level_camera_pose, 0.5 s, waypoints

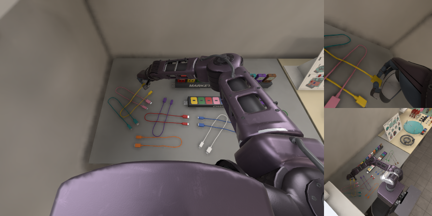R -100 579 439, -2 100 2, -75 -3 66, 7, tips 14 25 91, 15 50 92, 6 38 53, -9 35 47, -18 36 43. Base. Head 0 63. Camera 1430, 0 89 45, 100 0 0
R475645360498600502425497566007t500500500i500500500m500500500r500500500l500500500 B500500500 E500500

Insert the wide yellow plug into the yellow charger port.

R493634356500600507414497551000t501511495i502489494r501499501 E501500
